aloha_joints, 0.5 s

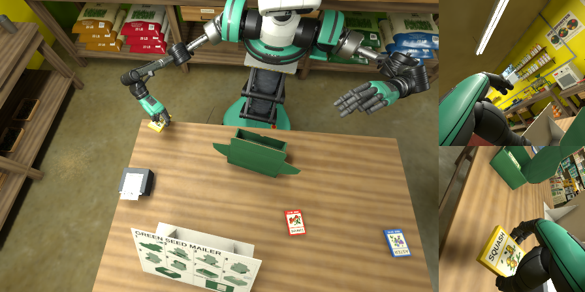R joints 51 53 -3 76 84 -97 -81, 557 -438 909, 27 -7 -96, 23 97 0, 65, tips 15 8 124, 23 89 125, 6 88 125, -10 43 56, -22 42 51. L joints 90 72 -44 99 132 -40 -32, 563 227 1250, 52 -63 -58, -37 44 -82, 89, tips 15 5 124, 24 -99 125, 6 -99 125, -10 -40 66, -21 -39 59. Torso joints 179. Base. Camera 978 5 1778, -38 -14 -91, -27 96 -4
[1.572, 1.265, -0.767, 1.725, 2.303, -0.701, -0.557, 0.93, 0.015, 0.005, 0.124, 0.024, -0.099, 0.125, 0.006, -0.099, 0.125, -0.010, -0.040, 0.066, -0.021, -0.039, 0.059, 0.882, 0.922, -0.054, 1.319, 1.463, -1.700, -1.420, 0.68, 0.015, 0.008, 0.124, 0.023, 0.089, 0.125, 0.006, 0.088, 0.125, -0.010, 0.043, 0.056, -0.022, 0.042, 0.051, 0.179, 0.000, 0.000, 0.000]

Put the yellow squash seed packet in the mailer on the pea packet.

[1.574, 1.264, -0.768, 1.727, 2.299, -0.700, -0.553, 0.92, 0.015, 0.005, 0.124, 0.024, -0.099, 0.125, 0.006, -0.099, 0.125, -0.010, -0.040, 0.066, -0.021, -0.039, 0.059, 0.883, 0.923, -0.053, 1.316, 1.463, -1.700, -1.422, 0.53, 0.015, 0.019, 0.124, 0.023, 0.087, 0.125, 0.006, 0.080, 0.124, -0.011, 0.043, 0.056, -0.022, 0.042, 0.051, 0.179, 0.016, 0.063, -0.064]
